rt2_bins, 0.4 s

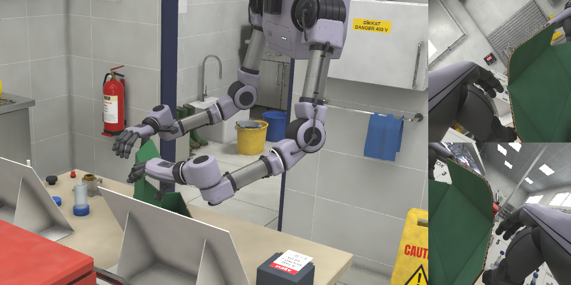R 536 -96 205, 39 42 -82, 61 55 57, 64, tips 15 8 124, 24 86 126, 5 86 126, -14 86 122, -36 86 109. L 533 192 218, 39 -44 -81, -59 56 -58, 63, tips 15 -8 124, 24 -85 126, 5 -86 125, -14 -85 122, -36 -86 109. Base. Camera 806 1745 857, -27 -91 -30, -96 28 4

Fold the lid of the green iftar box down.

0 128 128 128 128 128 128 84 128 128 128 128 128 128 128 128 128 128 128 128 128 128 128 130 125 120 128 128 128 84 128 128 128 128 128 128 128 128 128 128 128 128 128 128 128 128 128 128
